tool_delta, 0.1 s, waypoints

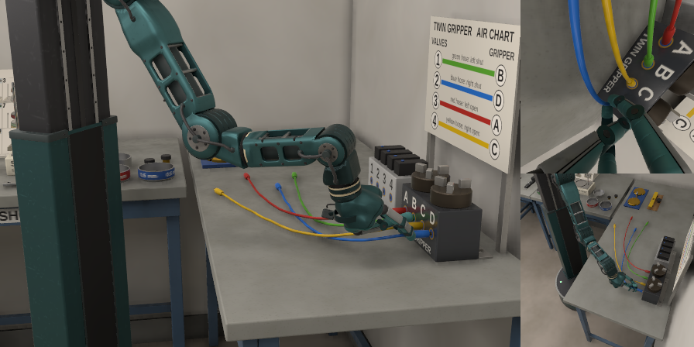R 274 472 1244, 78 57 26, 54 -82 19, 20, tips 0 35 135, 9 5 158, -9 5 158. Base. Camera 526, 0 27 96, 100 1 0

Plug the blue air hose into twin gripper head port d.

R500505504500500500486t500500500i488493494m512493494 B500500500
